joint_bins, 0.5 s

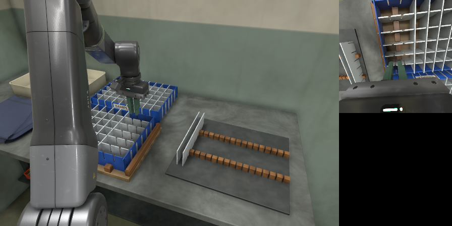R joints -23 38 85 0 57 23, 549 133 153, 0 1 -100, 1 100 1, 12. Torso joints 485. Base. Camera -76 -238 630, 78 29 -56, 35 -94 0

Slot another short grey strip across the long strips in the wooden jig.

173 137 112 128 136 87 29 128 128 128 128
